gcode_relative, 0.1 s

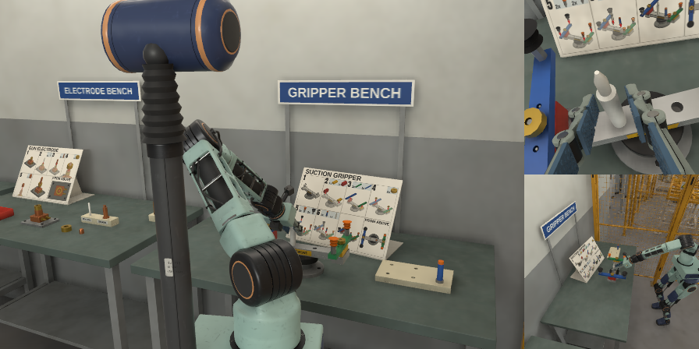R 725 42 993, 75 -19 -64, -25 -97 -1, 36. Base. Camera -766 -162 1581, 95 19 -25, 19 -98 -3

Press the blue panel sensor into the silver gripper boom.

G4 P0
